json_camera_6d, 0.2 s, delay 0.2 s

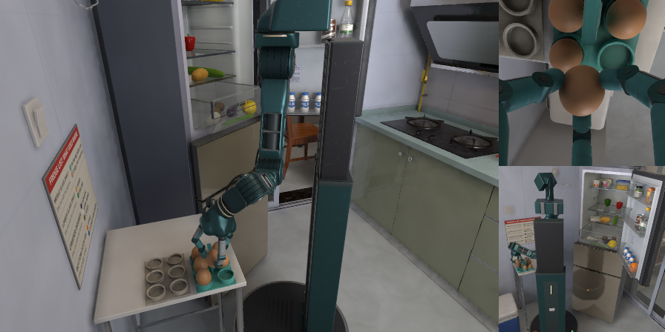R -100 252 890, -15 90 41, 98 19 -6, 35, tips 0 -26 152, 22 13 152, -23 13 152. Base. Camera 1529, -2 -91 -42
{"arm": {"position": [-0.100, 0.252, 0.890], "rotation": [0.134, -0.392, 0.910, 0.980, 0.189, -0.063], "gripper": 0.035, "thumb": [0.000, -0.026, 0.152], "index": [0.022, 0.013, 0.152], "middle": [-0.023, 0.013, 0.152]}, "base": [0.000, 0.000, 0.000]}

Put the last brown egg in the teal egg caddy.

{"arm": {"position": [-0.069, 0.287, 0.924], "rotation": [0.047, -0.424, 0.904, 0.990, 0.139, 0.014], "gripper": 0.021, "thumb": [0.000, -0.018, 0.149], "index": [0.012, 0.007, 0.148], "middle": [-0.012, 0.006, 0.147]}, "base": [0.000, 0.000, 0.000]}
